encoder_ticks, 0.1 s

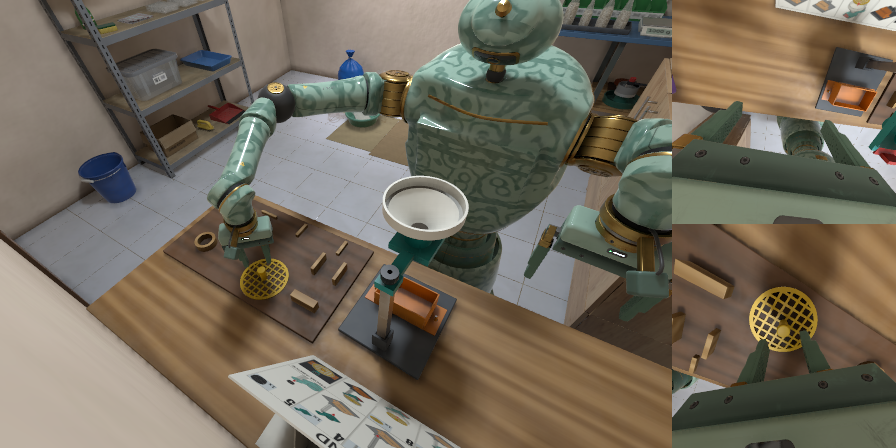R joints 116 42 -112 74 -106 93 -46, 623 -318 96, 0 0 -100, 74 -68 0, 44. L joints 149 51 -112 105 159 -119 91, 480 264 301, 0 0 -100, 0 -100 0, 110. Torso joints 195. Base. Camera 869 161 719, -52 -45 -72, -60 80 -7
3368,2527,772,2891,840,3111,1522,44,3739,2628,779,3242,3858,696,3081,110,195,0,0,2048

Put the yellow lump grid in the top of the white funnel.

3333,2525,776,2888,836,3077,1539,44,3739,2628,779,3243,3858,696,3082,110,195,0,0,2048
